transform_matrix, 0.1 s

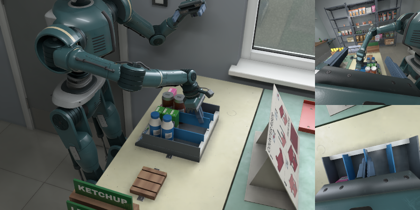R 548 0 100, 34 0 -94, 0 -100 0, 3. L 389 249 433, 6 -100 -7, -93 -3 -36, 110. Base. Camera 881 -1291 1152, -31 74 -59, 93 37 -1
right matrix: 0.940 0.001 0.340 0.548 0.000 -1.000 0.002 0.000 0.340 -0.002 -0.940 0.100; gripper: 0.003
left matrix: -0.359 -0.931 0.065 0.389 -0.089 -0.035 -0.995 0.249 0.929 -0.363 -0.070 0.433; gripper: 0.110
base: 0.000 0.000 0.000

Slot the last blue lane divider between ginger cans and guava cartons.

right matrix: 0.941 0.001 0.339 0.547 0.001 -1.000 0.002 0.000 0.339 -0.001 -0.941 0.095; gripper: 0.000
left matrix: -0.359 -0.931 0.065 0.389 -0.088 -0.035 -0.995 0.249 0.929 -0.364 -0.070 0.433
